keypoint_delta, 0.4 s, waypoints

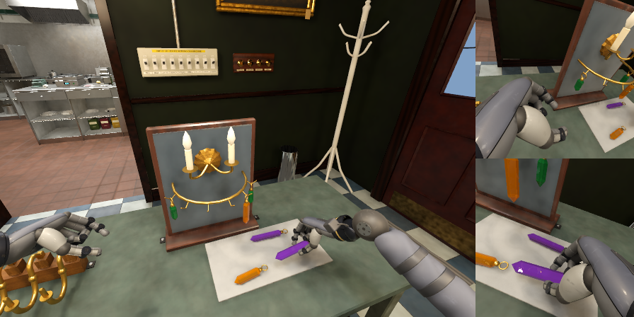R 186 521 433, -40 91 -8, -35 -7 94, 8, tips 15 30 124, 15 62 126, 7 44 67, -10 40 59, -21 40 54. L -297 350 304, 74 64 20, 26 0 -97, 20, tips 15 -22 125, 15 -72 125, 6 -44 74, -10 -40 66, -21 -39 60. Base. Camera 592, 0 45 89, 100 0 0

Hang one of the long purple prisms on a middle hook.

R417451443548513587543504562t502515496i502485495m500501496r500500499l500501497 L500501500501500495499500504t500500500i499500500m500500500r500500500l500500500 B500500500
